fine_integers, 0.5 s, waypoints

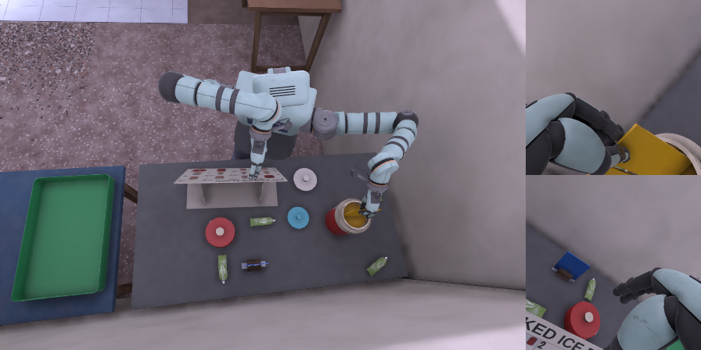R 405 -1 385, 0 0 -100, 100 0 0, 81, tips 13 -10 103, 18 89 104, 3 90 105. L 444 416 280, 9 5 -100, -96 -25 -10, 0, tips 12 -36 103, 20 -45 105, 5 -45 105. Base. Camera 720 7 1172, -34 2 -94, -21 97 10
40515,-138,38464,22178,22203,-41,8060,1259,-1034,10330,1784,8897,10428,339,8962,10529,44356,41614,27982,-24146,18639,-616,0,1245,-3596,10346,1998,-4485,10498,513,-4502,10488,0,0,0

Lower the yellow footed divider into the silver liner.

40489,-123,38471,22182,22207,-51,8060,1258,-1031,10331,1785,8896,10429,337,8961,10529,44376,41531,18972,-24148,18635,-607,24,1857,-7067,7962,1501,-2532,9440,352,-2668,9328,0,1,1
